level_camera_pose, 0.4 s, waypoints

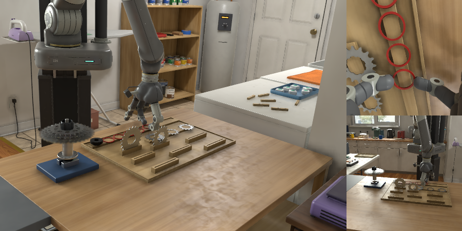R -61 505 1329, 0 100 0, -55 0 84, 32, tips 0 -29 158, 30 112 168, 0 26 160, -30 115 165. Base. Camera 529, 2 32 95, 100 -7 0
R485626582500600500445500584032t500500500i500500500m500500500r500500500 B500500500

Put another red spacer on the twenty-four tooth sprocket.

R478611572500600500456500590017t500502499i500501499m500496498r500492505
